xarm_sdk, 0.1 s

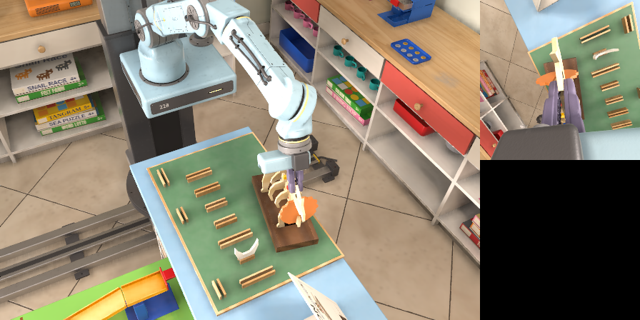R 799 65 243, 36 -6 -93, -19 -98 -1, 5. Camera 1331 -326 1021, -61 29 -73, 43 90 0
arm.set_servo_cartesian([799.4, 65.1, 243.0, -179.6, -21.7, -11.0])
arm.set_gripper_position(61)

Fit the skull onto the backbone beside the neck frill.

arm.set_servo_cartesian([817.5, 75.4, 240.1, -179.6, -20.1, -11.5])
arm.set_gripper_position(0)
